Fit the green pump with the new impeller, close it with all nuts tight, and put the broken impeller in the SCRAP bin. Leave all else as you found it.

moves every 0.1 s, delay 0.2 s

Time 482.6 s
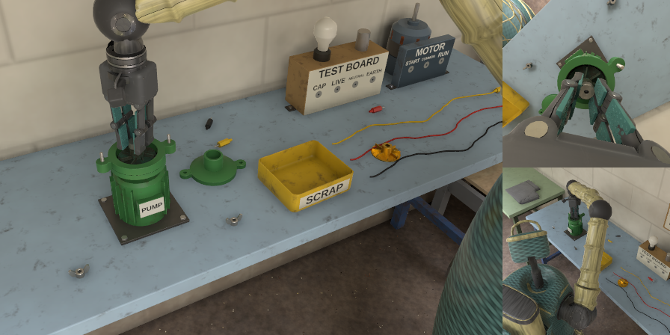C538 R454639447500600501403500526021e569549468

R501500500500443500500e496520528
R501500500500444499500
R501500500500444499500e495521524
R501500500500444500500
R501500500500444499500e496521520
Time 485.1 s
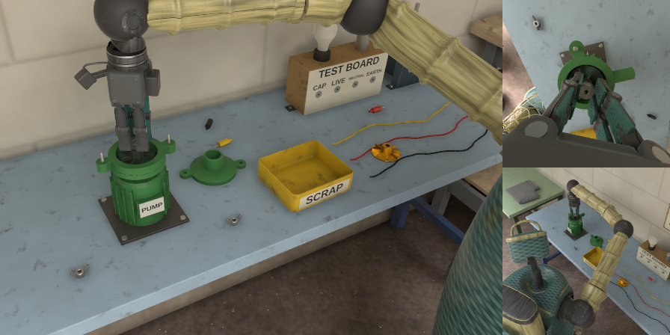C538 R454639446500600500489500599021e559594506

R501500502500494499516
hold
hold
hold
R500500499501510500500
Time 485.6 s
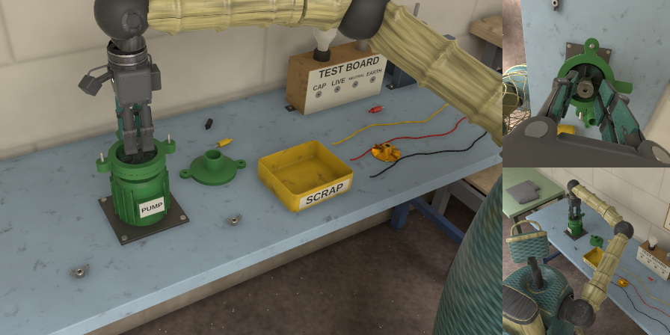C538 R454639447500600499462501592038e558597506

R500500500501530500500e503493499
R500499500500545500500
R500500500500550501500e504488498
R500499499500551501500
R500500499499551500500e503489497
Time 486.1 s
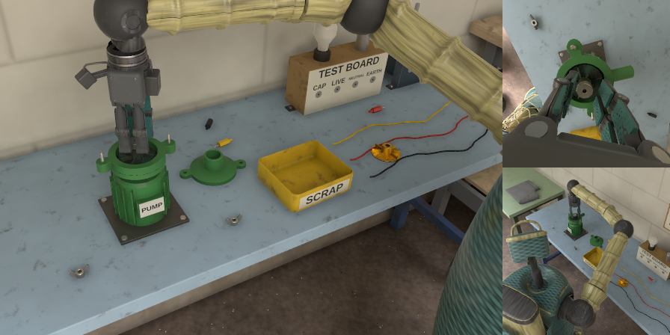C538 R454639447500600500510500600038e559594505

R500499499499551500500e503490497
R500500500500551500500
R500499500500550500500e504486495
R501499499500551500500e503488496
R500500500500553500500
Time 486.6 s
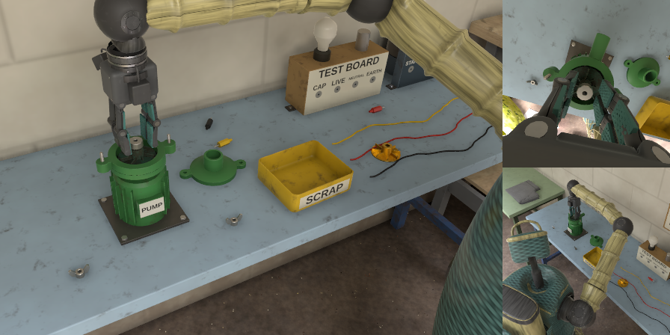C538 R454639447500600500588500548038e561587503

R500499499500553500500e504484493
R500499499500553500500
R500500500500553500500e504485492
R500500500500553500500
R500499500499553501500e505484491
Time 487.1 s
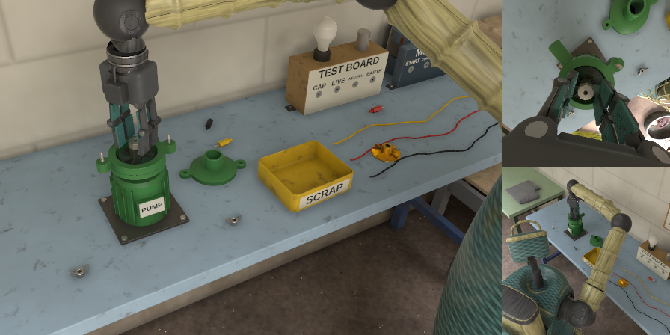C538 R454639447500600500588500452038e563579500

R500499500500553501500
R501500500500553500500e504483488
R500499499499553500500
R500499499499553500500e504482486
R500499499500554500500
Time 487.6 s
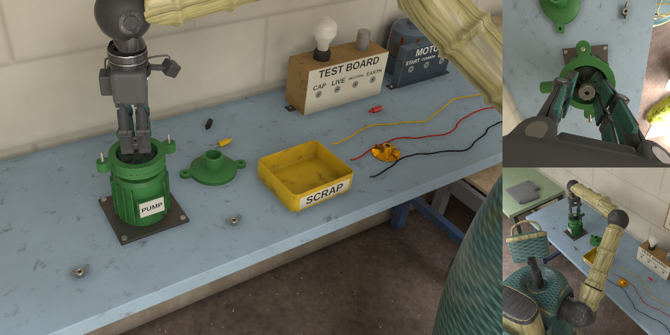C538 R454639447500600500505500400038e565569494

R500499499500556500500e504481481
R500500499500556500500
R500500500499556500500e504482480
R500499500500556500500
R500499500500555500500e503483475
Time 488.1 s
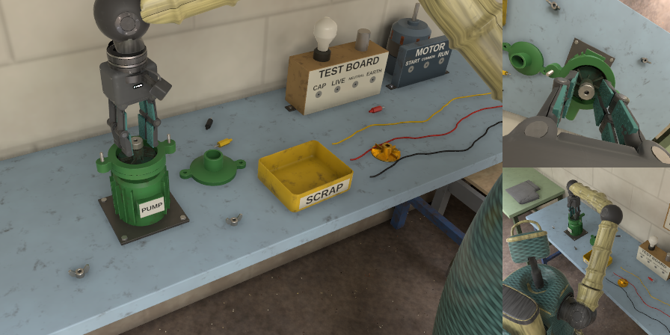C538 R454639447500600500416500445038e567559484

R500499499500555500500
R501500500500556500500e503484473
R500499499500556500500
R500500499500556500500e502486469
R500500499500555500500
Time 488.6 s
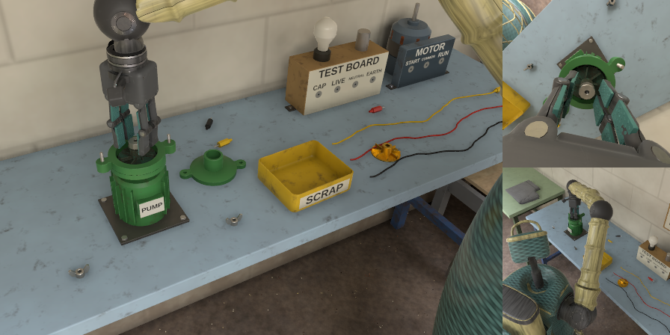C538 R454639447500600500412500547038e569549470

R500500500500550500500e501490470
R500499500500530500500
hold
R500500500500501500500
hold
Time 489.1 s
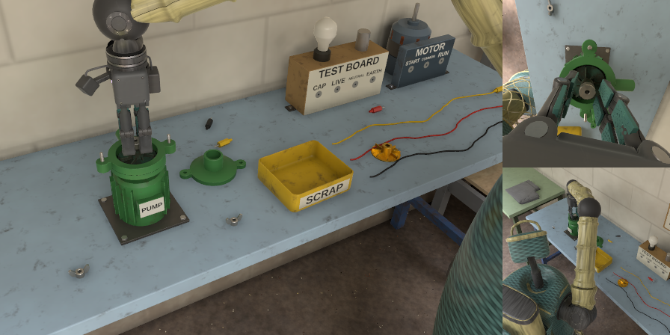C538 R454639447500600500472500596038e569544455

hold
R500500500500500500474
hold
hold
hold
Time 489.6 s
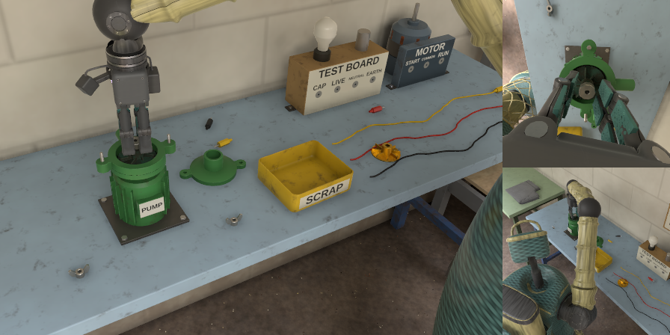C538 R454639447500600500472500596030e569544454

R501500499500494500500
R501500499500472500500
R501500499500452500500e500510530
R501500499500443500500
R501500500500441500500e498515537
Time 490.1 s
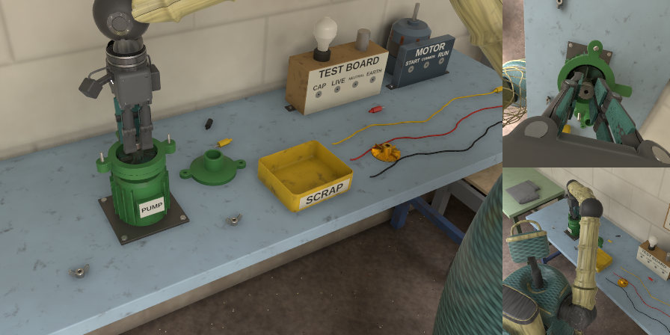C538 R454639447500600501447500585022e569544457

R501500500500441500500
R501500500499441500500e497519533
R501499500499441500500e497520532
R501499500500441500500e496520529
R501499500500443499500
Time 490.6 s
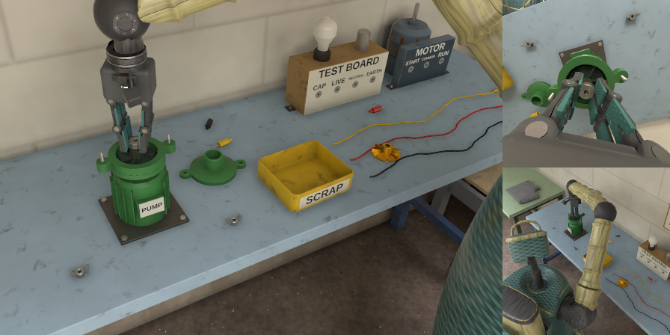C538 R454639447500600501400500491022e568552475

R501499500500444499500e495521524
R501499500500444500500
R501499501500444500500e496521521
R501499501500445499500
R501499501500445499500e495521517
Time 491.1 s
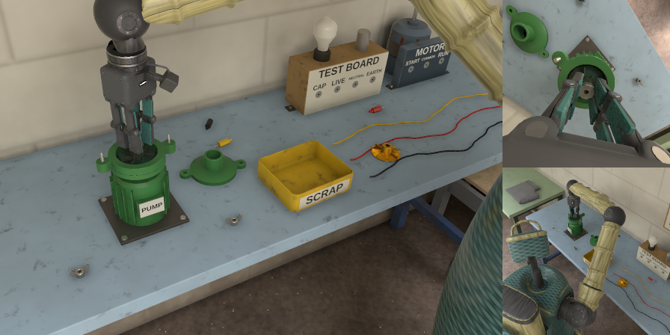C538 R454639447499600500461500408022e567562488

R501500501500446500500
R501500501500447500500e496519513
R501500501501447500500
R501500501500447500500e496518511
R501500501500447500500e495519511
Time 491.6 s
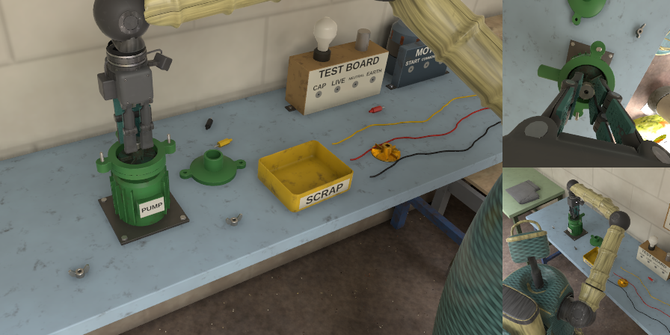C538 R454639446500600500559500419021e564573496

R501500501501447500500
R501500501501448500500e496516508
R501500502501447500500
R501500502500447500500e496516507
R501500502501447500500
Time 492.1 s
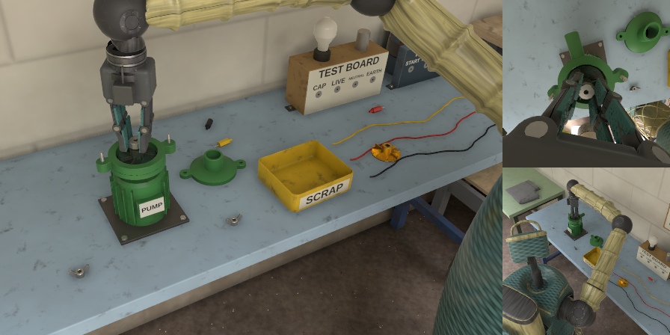C538 R454639446500600500600500507021e562583501

R501500502501447500500e496514505
R501500502500448500500
R501500502500449500500e497514505
R501500502501461500500
R501500502501482500500
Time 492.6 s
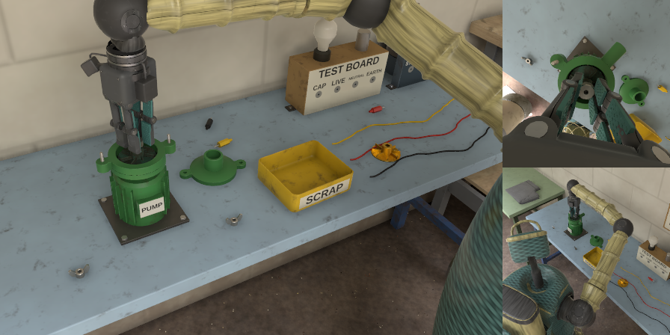C538 R454638446500600500548500588021e560590504

R501500502500496500516
hold
hold
hold
R500500499501512500500
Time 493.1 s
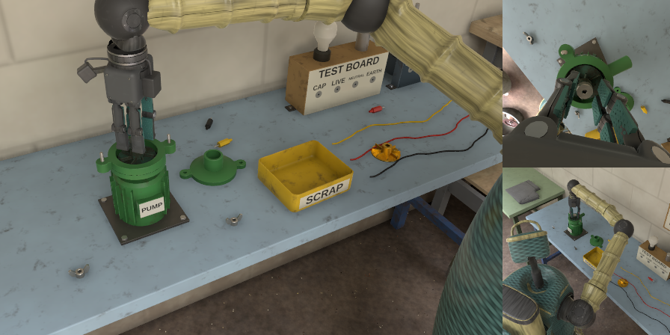C538 R454638447500600499524501597038e560593505

R500500499500532500500e501493497
R500499499500547500500e502491497
R500499500500551500500
R500500500500540500500e503490497
R500499499500519500500
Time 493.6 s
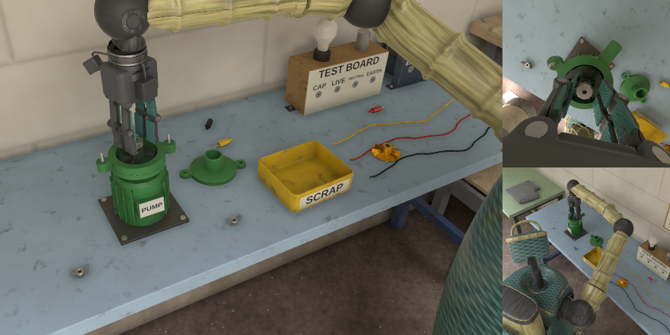C538 R454638447500600500569500573038e560590505

hold
R500500500500500500500
hold
R500500500500500500474
hold
hold
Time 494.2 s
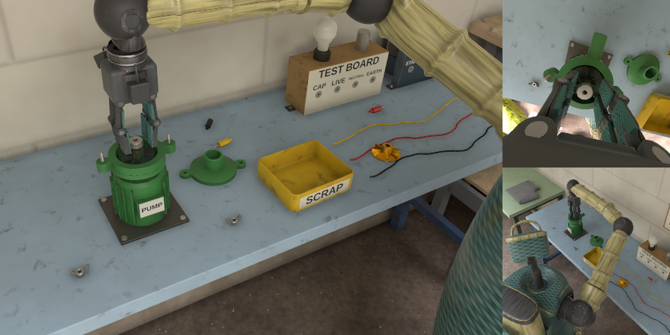C538 R454638447500600500585500552038e561587504

hold
R501500501
hold
R501500501500489500500
R501500501500470500500e499508504
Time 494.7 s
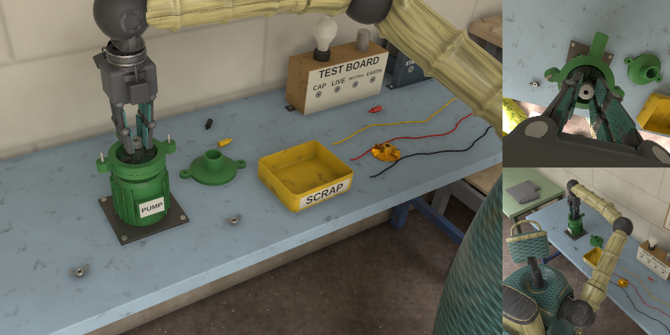C538 R454638446500600500585500552022e561587503

R501500501500456500500
R501500501501452500500e497513504
R501499501501462500500
R501496502500482499500
R501495501
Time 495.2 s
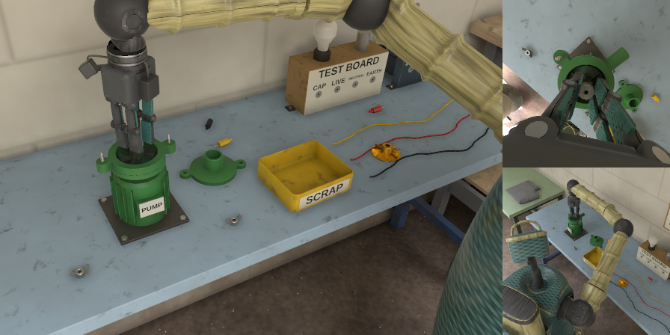C538 R454638446499600500537500593022e560591505

hold
hold
hold
R501491502500502500500
R501483504500504500500
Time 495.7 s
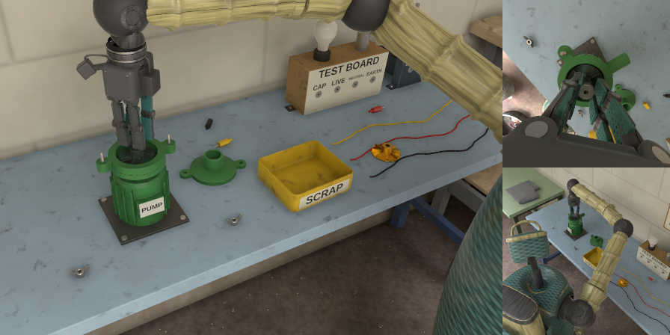C538 R454637447500600500529500596022e560592505

R501483509500506501500e504494502
R500489515500508500500
R500495524500511500500
R501499529500514500500
R502504535500519500500e512502515
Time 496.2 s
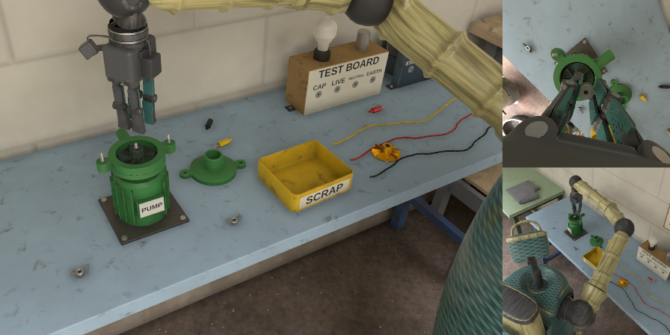C538 R454631452500600500540500592022e561589505

R502508540500523500500e513504518
R502512542500525500500e513505518
R502514540500526500500e512504516
R501515535501526500500e511505513
R501516532501524500500
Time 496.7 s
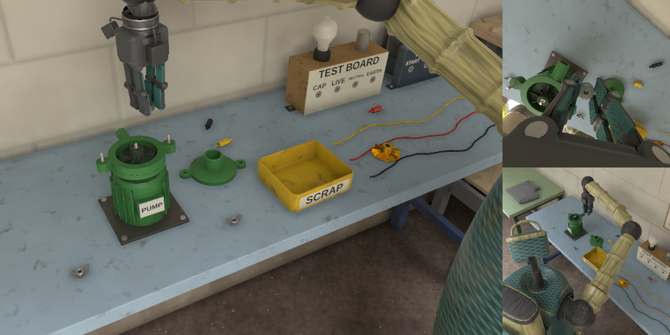C538 R456635473500600500573500568022e568590513

R501519529500523500500
R501521528500523500500
R501522524500521500500e506509510
R501523519500520500500e504512510
R501525517500520500500
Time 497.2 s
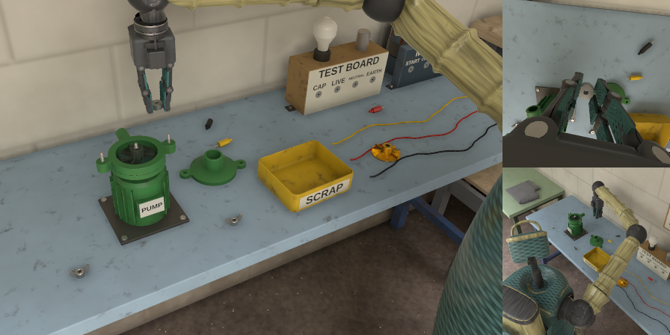C538 R457645490500600500596500529022e573593520

R500528515500519500500
R500530512500518500500
R500530509501517500500e502512506
R501531507501517500500e501513506
R500533505500516500500e501513505
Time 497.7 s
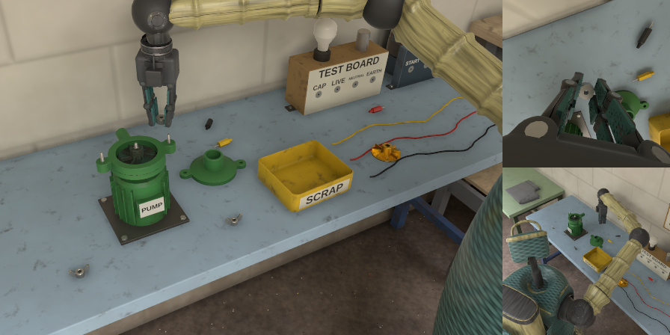C538 R457661498500600500600500493022e575598524

R500531503500512500500e500513504
R500526502500508501500
R500519501500505500500
R500513499
R500506499500500500500
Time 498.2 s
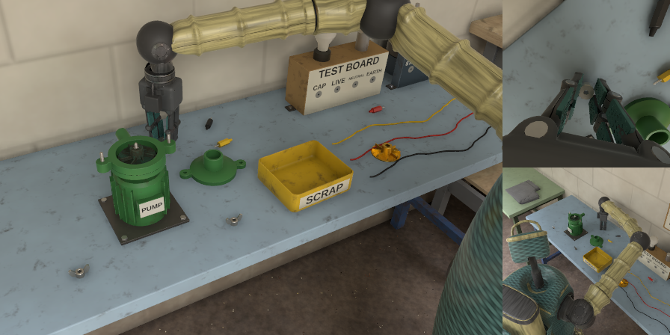C538 R457677500500600500595500470022e575605526

R500501500
hold
hold
R500500499500500500516
hold
hold
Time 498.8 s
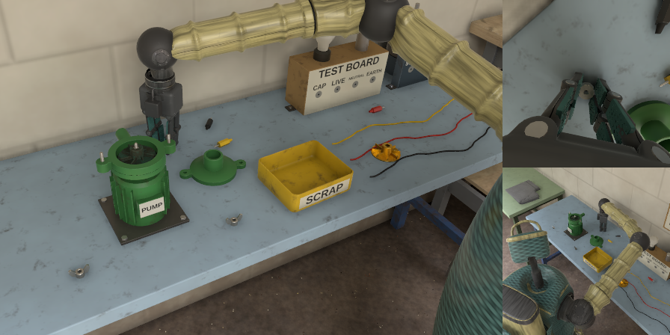C538 R457679500500600500595500469022e574607527

hold
R500492500
R500479500500501500500
R500469498500503500500e502487497
R500467496500505500500e503487497
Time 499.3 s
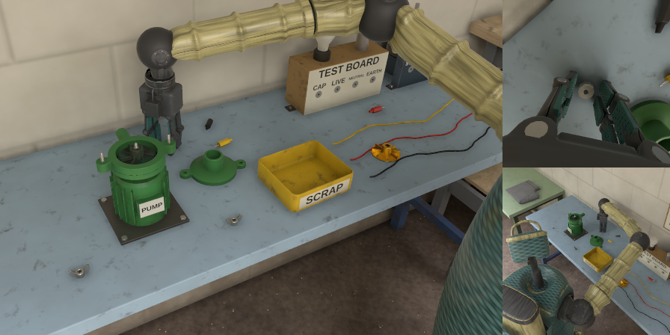C538 R457679500500600500595500469038e574606526

R500468493500507500500e501485495
R500467490500508500500e500482493
R499467486500508500500e499482491
R499468483500509500500e498481489
R499470478500510500500e497482488
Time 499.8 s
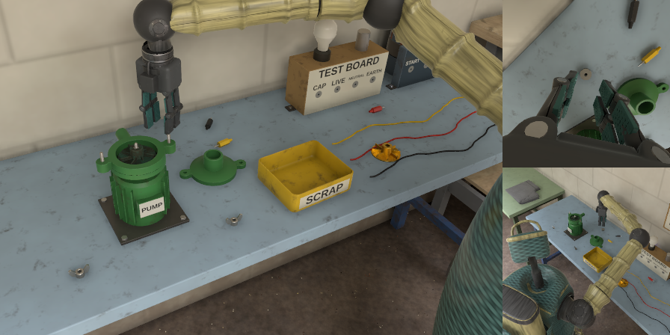C538 R457661497500600500591500460038e575598524

R499471475500511500500e496483487
R500473473500511500500e495483486
R499475471500511500500e494483485
R499476467500512500500e493483483
R499477463500513500500e492483481
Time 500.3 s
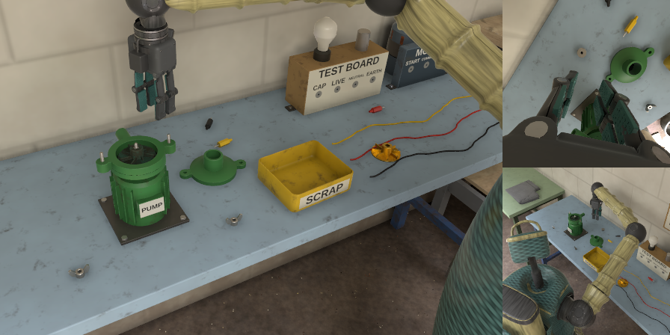C538 R456645486499600500582500443038e573588517

R499479460500513499500e491484479
R498481461499512500500e491485479
R498485463499511500500e492487480
R499489466500509500500e492490482
R499494469500508500500
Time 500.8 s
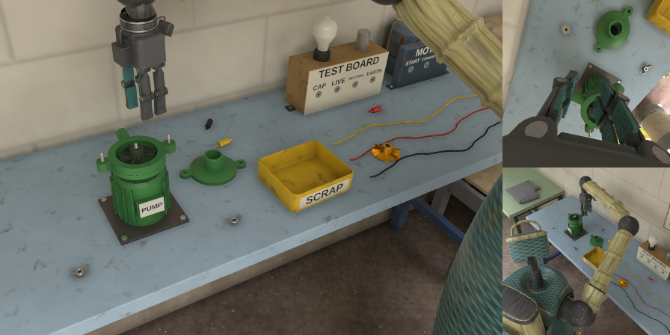C538 R455633466500600500566500425038e569579507

R499501473500506500500
R499506479500505500500
R499512484500504500500
R500518489499504500500e495507500
R500522495499503500500e496510504
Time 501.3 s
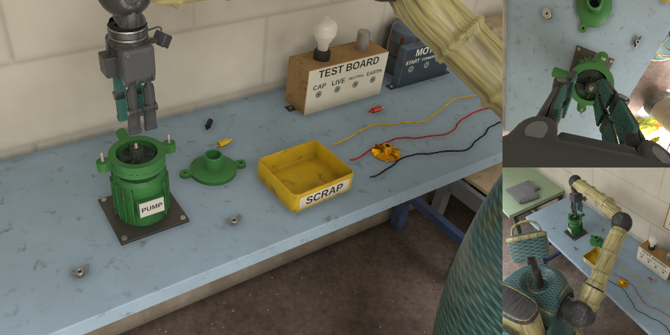C538 R454631450500600501555501416038e565574499

R500520499e497508504
R500516500500501500500e498506503
R500510500e499504502
hold
R500500500
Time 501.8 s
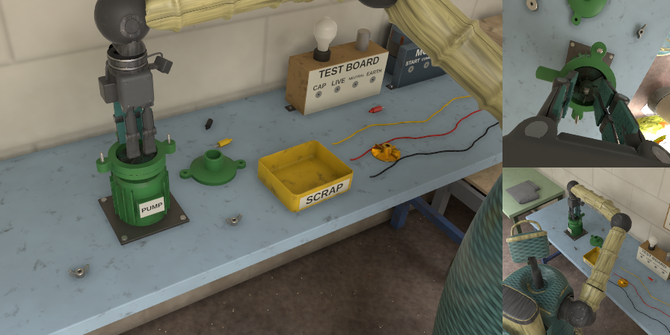C538 R454641447500600500551500414038e563578499

hold
hold
R500500500500500500472
hold
hold
hold
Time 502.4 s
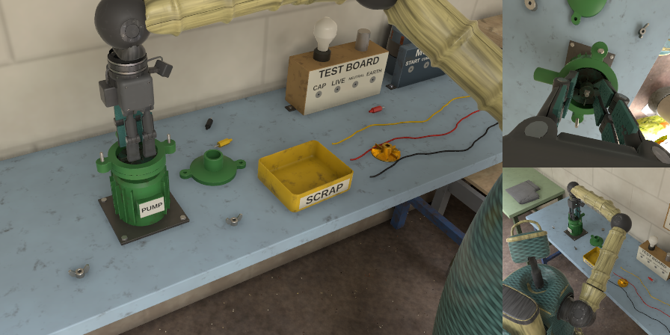C538 R454642447500600500551500414032e563578499

R501493501
R501480501
R502470501e504489496
R504470501e505490498
R507476503
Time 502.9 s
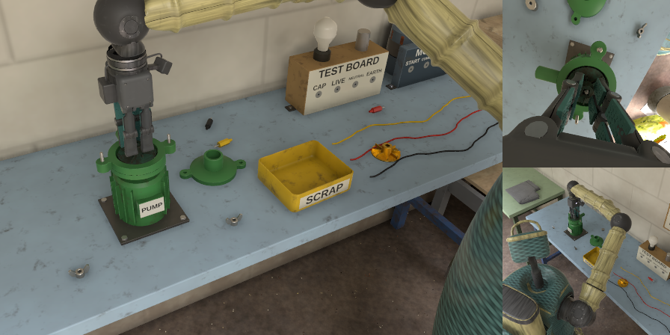C538 R454639447500600500551500414020e563577499

R513481505
R520486506
R524491508
R528496510e522495521
R533500512e526497525
